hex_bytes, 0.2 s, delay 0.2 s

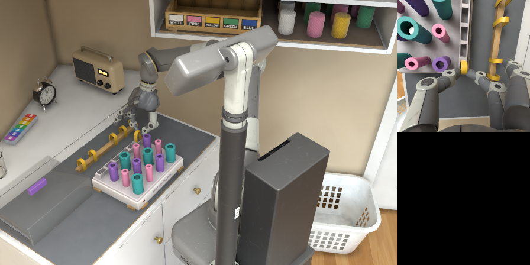R -213 1069 1358, -20 97 -16, -84 -8 54, 9, tips 0 -17 175, 30 94 176, 0 15 177, -30 95 176. Base. Camera 1986, 1 62 78, 100 -1 0

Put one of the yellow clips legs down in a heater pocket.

7F17F0849800800800FFF8007BD81580080080080086A82D800800800800800800
